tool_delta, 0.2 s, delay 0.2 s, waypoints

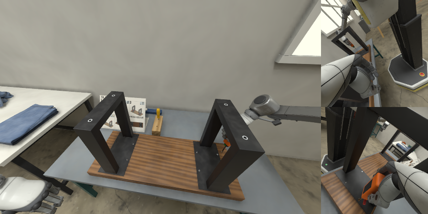R 407 510 376, 2 100 -6, -99 1 -16, 36, tips 14 25 134, 25 75 136, 6 79 137, -12 65 130. L -368 470 76, 0 100 0, -100 0 -9, 22, tips 15 -32 134, 26 -70 135, 7 -69 135, -11 -44 71. Base. Head -2 37. Camera 1421, 0 61 79, 100 0 0

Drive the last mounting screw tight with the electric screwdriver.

R497512501500499500485t504540485i497476492m499483495r501500500 L500501501500500500501t500500500i500500500r500500499 B500499500
